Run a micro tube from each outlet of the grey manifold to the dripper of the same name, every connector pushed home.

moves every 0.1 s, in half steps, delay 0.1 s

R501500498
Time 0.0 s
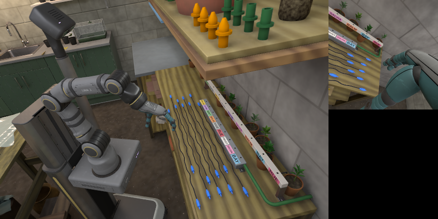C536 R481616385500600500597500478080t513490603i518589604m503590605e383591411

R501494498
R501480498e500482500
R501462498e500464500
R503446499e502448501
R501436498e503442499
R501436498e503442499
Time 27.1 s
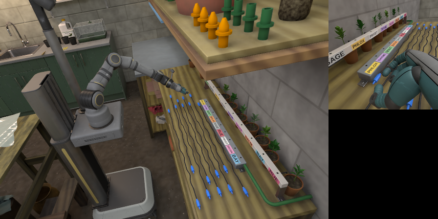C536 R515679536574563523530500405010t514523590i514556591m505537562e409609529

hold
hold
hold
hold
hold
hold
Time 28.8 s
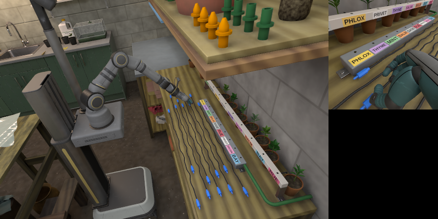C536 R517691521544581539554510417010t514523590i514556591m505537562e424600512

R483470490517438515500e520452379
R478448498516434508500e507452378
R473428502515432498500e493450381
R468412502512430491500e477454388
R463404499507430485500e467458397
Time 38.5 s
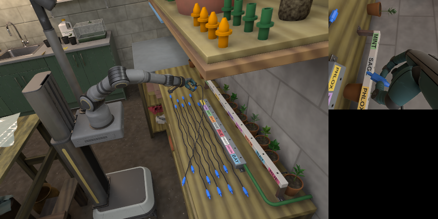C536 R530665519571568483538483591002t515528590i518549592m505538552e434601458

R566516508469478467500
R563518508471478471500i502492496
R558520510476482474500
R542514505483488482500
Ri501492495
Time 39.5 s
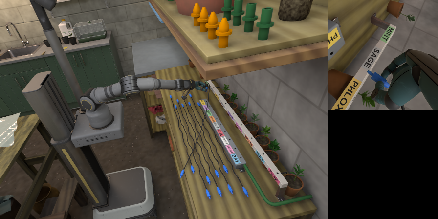C536 R546669521588544483518501598002t516528590i515548591m505538552e443615461

hold
R500520500498498499500
R500540500497498498500e511538490
R503562499495496497500
R503570499495496497500
R503568499495496497500
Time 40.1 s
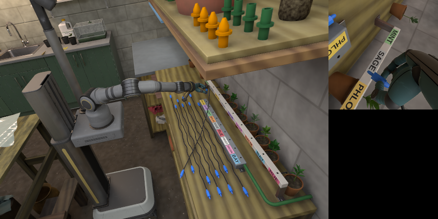C536 R546674521589543484517502598002t516528590i515548591m505538552e444619460

R501560498495496497500
R500544500
R500530500
R500520500
R498516499
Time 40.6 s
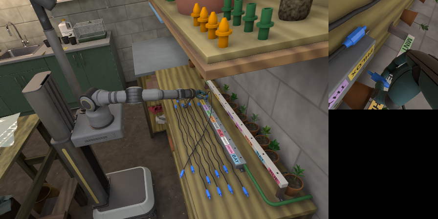C536 R547685521590541484515504599002t516528590i515548591m505538552e446629459

R498512499
R496510500
R496508500
R496510500t501509496i502491495
R497512501t501511494i502489493
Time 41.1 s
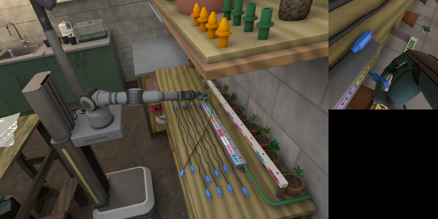C536 R546687521590540485515504599002t515528590i515549591m505538552e446631459

R497514501499500502500t502513493i503487492
Rt502515492i502485490
R499510497t503516491i500483487
Rt505518490i504482487
hold
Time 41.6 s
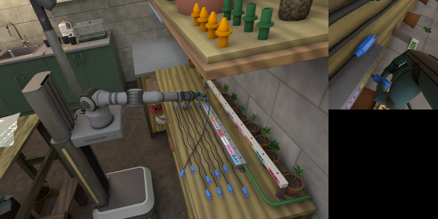C536 R546689522590541484515505599002t513529590i515549592m505538552e446631459

hold
R499510497505500503500t505521487i505480484
R500514496512500507500t505522485i505479482
R501518494515500509500t506524484i506477481
R501522494514500511500
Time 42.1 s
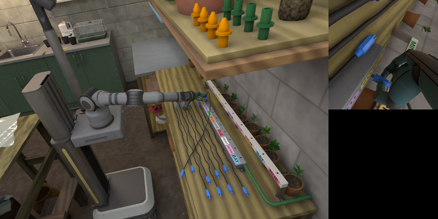C536 R546689521590542485515503599002t513529590i515549592m505538552e446632459

R501524494
R500526496507500504500t505523484
R500524496
R500524496
R500522496502500501500
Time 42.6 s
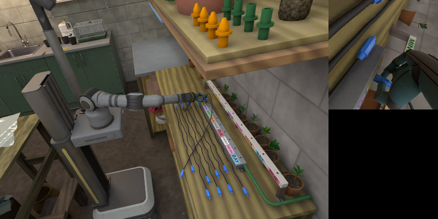C536 R546691521588546488515496599001t512530589i515549592m505538552e445636457

hold
R503520495
hold
hold
R501510498t505518489i504480486
R502502501t502506497i502492496
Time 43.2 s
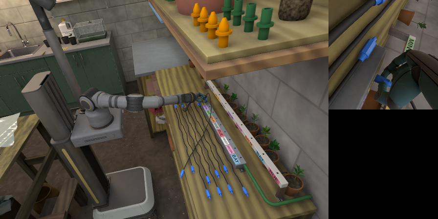C536 R546691521588546489515495599001t511530589i515550592m505538552e445637456

R502500501t500499500i500500501
R500500500t500499500i500501500
R497500501t500498500i499502500
R490498501t500498500i499503500
R477494503t500494501i499506499m500500502
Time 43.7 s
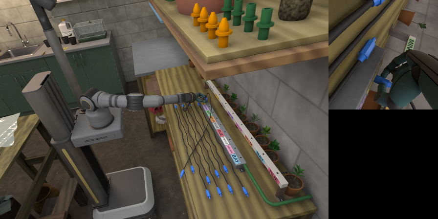C536 R545691521588547489515495599004t511528589i515551593m505538552e445636456

R462486505501500503500t502495501m500499505e492476479
R439468507503500511500t503497501i500503499
R421452503505502519500m500500505
R413440482509514520500i500499500m500500505
R412438456515526514500t501500500
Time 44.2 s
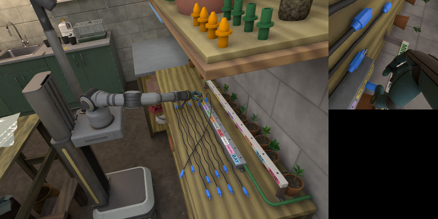C536 R537687523586550489516495599011t513523590i514556592m505537557e443628453

R418440435518538509500m500499503e449424445
R422442421521544504500
R429448409520546503500
R438454399521546501500m500500501
R449466389521546501500e436470440
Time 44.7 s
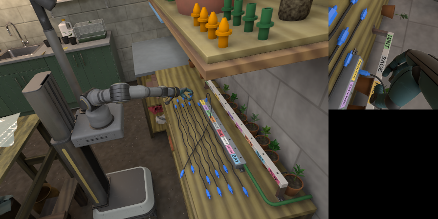C536 R520675511578558477538485591010t514523590i514556592m505536562e433612442

R460474382521546501500e438482441
R469484378521546501500e442492446
R478490376521546501500e443496451
R481496374521548501500e447500456
R484498373520548503500e447502460
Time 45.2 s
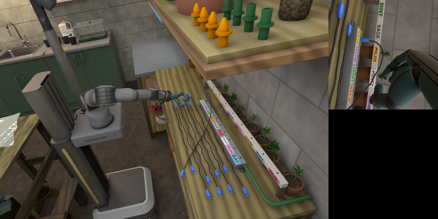C536 R511670487568563462564473572010t514523590i514556592m505536562e421608431

R485498371520546503500e448502463
R487500372520546503500e447502465
R487498372521546501500e450500471
R486500374519546500500e452500475
R484498373519546500500e453500478
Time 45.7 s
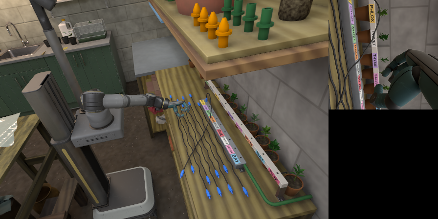C536 R507670461553570452583466543010t514523590i514556592m505536562e410608424

R485498371521546501500e455498482
R485498371520546503500e458502484
R486498370520546503500e462502486
R485500371520546503500e468504487
R485502371521548501500e474504489
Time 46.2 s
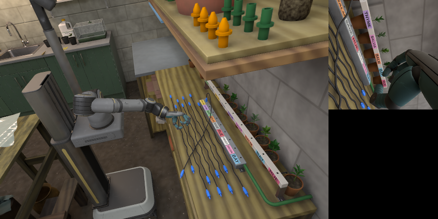C536 R503670436537577448592463510010t514523590i514556592m505536562e401608420

R484512373521548501500e481510488
R485524376521546501500e488518488
R484542380521546501500e497530486
R484558389521546501500e505540484
R484574403518544502500e514550485
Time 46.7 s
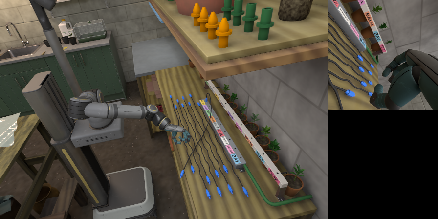C536 R499674410520585451590464475010t514523590i514556592m505536562e397611418

R485582421518542502500e520554486
R487580438513536501500e521554489
R491568454511528502500
R493546472
hold
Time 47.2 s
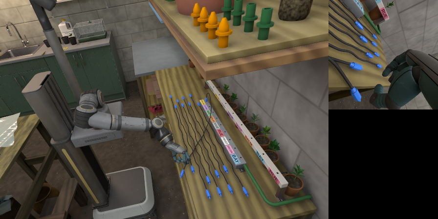C536 R496689395507590457579469448010t514523590i514556592m505536562e400621415

hold
hold
hold
R501514498495500485500
R499528497489498472500
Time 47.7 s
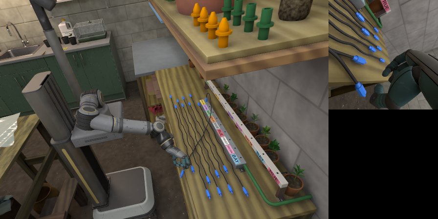C536 R495692393505591458578470445010t514523590i514556592m505536562e401622415

R498542499485496463500
R498546503485496460500e481568486
R498546503488496469500e487568490
R500542504
R501530503
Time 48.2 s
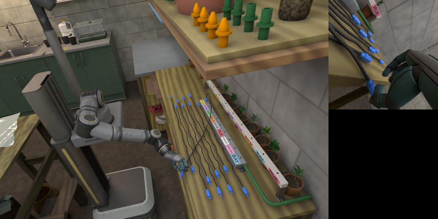C536 R495699392524584451570450449010t514523590i514556592m505536562e398632413

hold
R502506501
hold
hold
hold
hold
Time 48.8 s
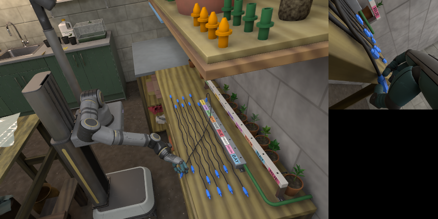C536 R496703393527582450569447450010t514523590i514556592m505536562e398636412

R500498500496504502500t500505500i500495500
R499498502495508504500
Ri500495500
R501500503496504502500i500501500
Rt500497500i500499500
Rt501504497i502492496m500500499
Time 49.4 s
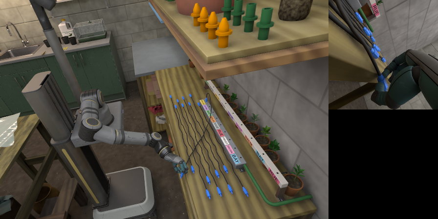C536 R495702393524581447568447449004t514527591i515552592m505536562e400636413

Rt502512493i503484491m500500497
R500496500t503519490i504482488
R500478500503500499500t502518490m500500497
R502456501506500499500t502519489i503482488m500500497
R505428510510500495500e480460497
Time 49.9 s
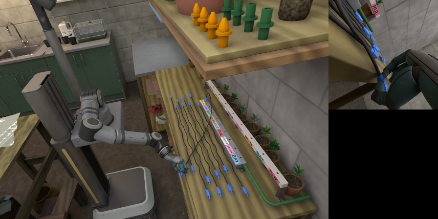C536 R495702393524581447568447449002t515527590i516549591m505536559e400636413

R509406520518500490500m500500497e473452498
R517388537524500487500e472448499
R524378550528498485500e477450503
R528376562531498484500m500500498e482450506
R529376567531498484500e490454508
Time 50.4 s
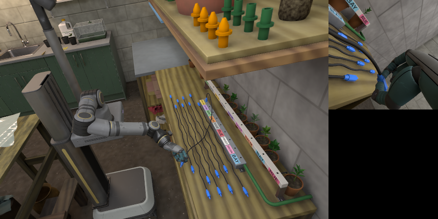C536 R498684398530585457564449443002t515528590i515549592m505536556e395626413

R532376571532498482500e496458510
R532378571530498481500m500501498e501464510
R533378572532498482500e507468511
R533380572532498482500e513472513
R538388580532498482500e524474515
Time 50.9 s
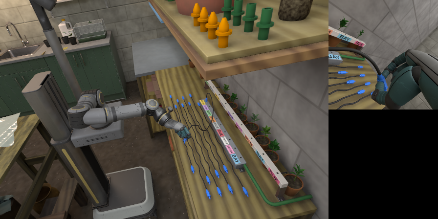C536 R505659412541588476559455433002t515528590i515549592m505537553e394618414

R540398588532498482500e534478516
R546420601531498484500e550488519
R550442613531498484500e562498522
R556466623530498481500e573506526
R558484627530500481500e578512529
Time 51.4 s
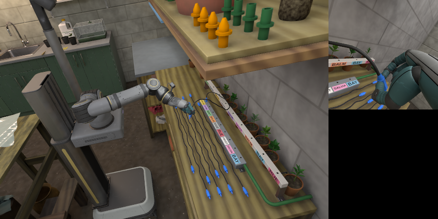C536 R513640430551586496555464425002t515528590i515549592m505537553e402614418

R559494630532500482500e582518534
R559502630532498482500
R559508630532498482500
R557518629532498482500
R555534625532498482500e575538551
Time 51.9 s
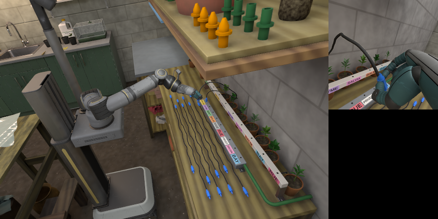C536 R526638456562577514551474418002t515528590i515549592m505537553e418617424

R553550620532498482500e572552551
R552566614532498482500
R553578608532498482500
R561580603530498481500
R569578598530500481500
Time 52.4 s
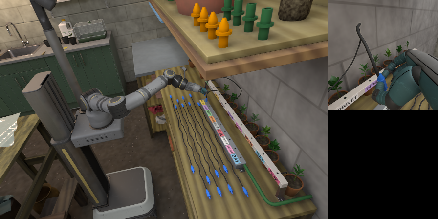C536 R537648480570564530550486414002t515528590i515549592m505537553e432627435

R578568590529500483500e553564582
R581556582528498485500
R574544567522498488500
R562530552516498489500
R539518531
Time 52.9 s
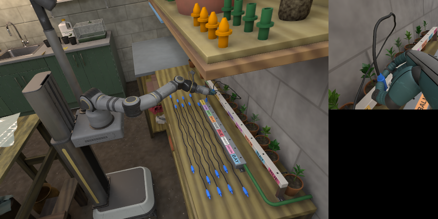C536 R553661499577548542549498413002t515528590i515549592m505537553e443638450

R521508515505500496500
hold
hold
hold
hold
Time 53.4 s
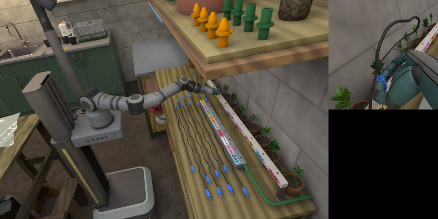C536 R558663503578544544549500413002t515528590i515549592m505537553e445640457

R509478512498500503500
R519462530496500507500
R529478553494500510500
R533512565493498512500
R526544553493498512500
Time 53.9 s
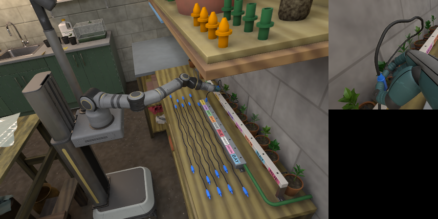C536 R561659507577547544549500413002t515528590i515549592m505537553e447638463

R514558534
R505546515497500505500
R501526506498500503500t503520488i505480486
hold
hold
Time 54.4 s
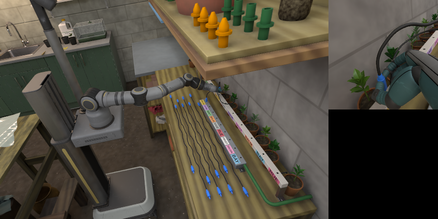C536 R564668514573553542550500414002t515528590i515549592m505537553e448640475

hold
hold
hold
hold
hold
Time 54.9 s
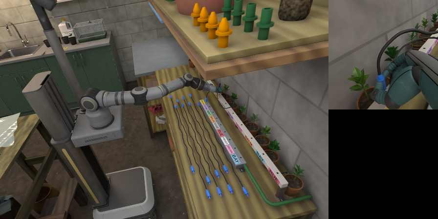C536 R564669514573554542550500414003t516528591i515549592m505537553e448640476

R499504497492496498500
R499508497485492498500
R499512497485492498500
R499514497
R500514500
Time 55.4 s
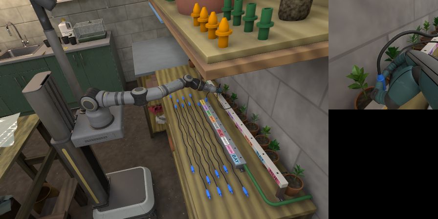C536 R564670514572555541553494415003t516528591i515549592m505537553e448641475

R500516500
R500518500
R499522497
hold
R500516500
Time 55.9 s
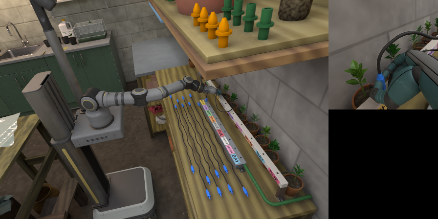C536 R564672513572556541553493416002t518528591i515549592m505537553e448642475

hold
hold
R500514507493500496500
R500518512488500493500t499524483i506477482
R500522512483500490500t499524482i506476481
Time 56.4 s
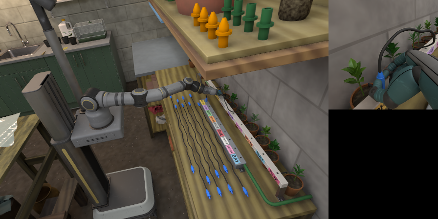C536 R564673513573556540553492416002t520529591i515549592m505537553e448642475

R500524512484498492500t499524482
R500526512487498494500
R498528511t498523483
R500530512496500500500
R500530512
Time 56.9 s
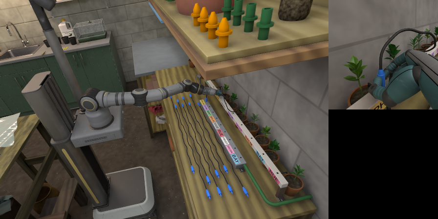C536 R564675513576555535553480417000t523531589i515549592m505537553e448643478

R500526512497500501500
hold
hold
hold
R498526515
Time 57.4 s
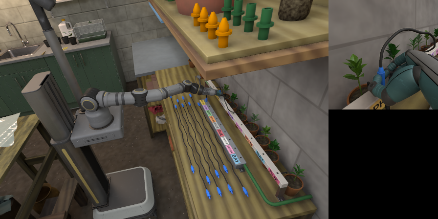C536 R564675513577555533552478417000t525533588i515550592m505537553e448644479

R497526517
hold
R498526518502498501500
Rt494519486
hold
hold
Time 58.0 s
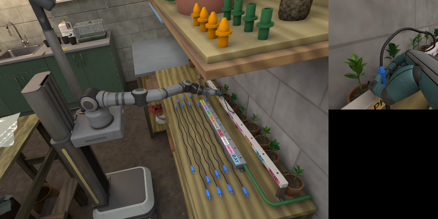C536 R564676514577554534552478417000t525535588i515551592m505537553e448644479

R500512512e499510502
R499502509
R499500509
hold
hold
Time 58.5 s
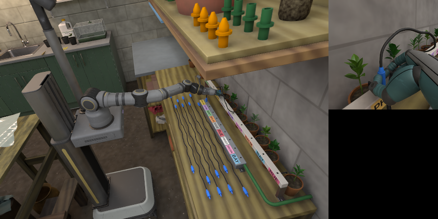C536 R564675514576555534552478418000t524534589i515551592m505537553e448644478

hold
Rt497519485i506475481
R499502506t497513490i505479486m500500502
R499500506t496500498i502493496m500499506
R499498506t494490502i500505499m500500507
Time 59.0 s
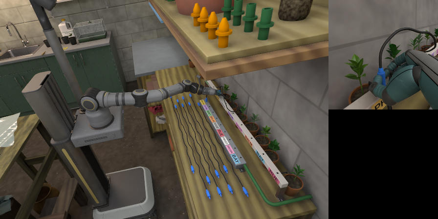C536 R564675514576555534552478418000t523533589i515551592m505537554e448644478

R498494499t493488503i499507499m500501506
R497488489t493489503i499507500m500500505
R498486485t495495500i499505500
Ri499503500m500499503
Rt499501499i499501500
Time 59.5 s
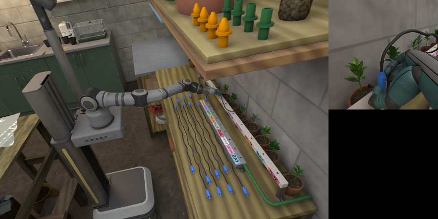C536 R563673513576555534553479418014t514521591i514558591m505537562e448643475

Ri500498500m499500500
Rm500500499
hold
R500498500502500501500t500502500i500498500
R499488497512504503500t501504500i501495500
R499476497522508506500
R499474497522508506500t501503500i501495500
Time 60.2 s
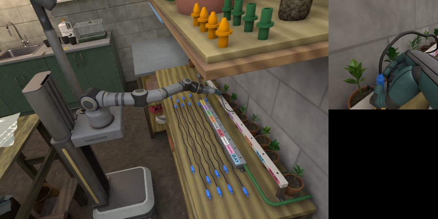C536 R563672513576555535552482416009t514524591i515554592m505536562e448643475

R501480498514506504500t500502500i500495500
R503488499t500502499i500495500
Rt500502500i500495500
Rt500503500i501495500
Rt500503500i501495500
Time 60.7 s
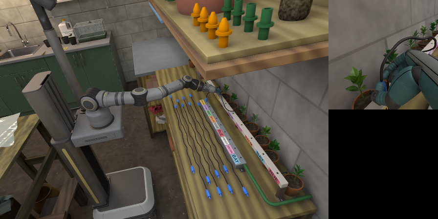C536 R564669513576553537549490414002t515527591i515547592m505536562e448641475

Rt500504500i501495500
R500500500t500501499i500498499
R502506501t500505497i500495497m500500499
R504512505t501509495i501492495m500500497
R506516506t501510495i502491495
